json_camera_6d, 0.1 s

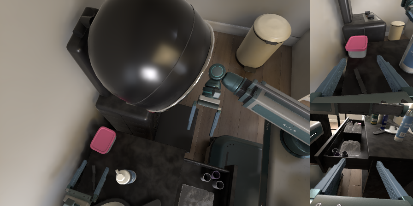R 182 109 760, -27 96 5, -96 -27 12, 80. L -225 244 713, 27 -71 65, 96 26 -12, 80. Camera 796, -2 -36 -93
{"right": {"position": [0.182, 0.109, 0.760], "rotation": [-0.129, 0.011, -0.992, -0.955, -0.270, 0.122], "gripper": 0.080}, "left": {"position": [-0.225, 0.244, 0.713], "rotation": [0.081, -0.659, -0.748, 0.959, 0.257, -0.122], "gripper": 0.080}}

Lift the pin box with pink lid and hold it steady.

{"right": {"position": [0.182, 0.115, 0.776], "rotation": [-0.126, -0.003, -0.992, -0.955, -0.270, 0.122], "gripper": 0.080}, "left": {"position": [-0.226, 0.251, 0.729], "rotation": [0.078, -0.651, -0.755, 0.959, 0.257, -0.123], "gripper": 0.080}}
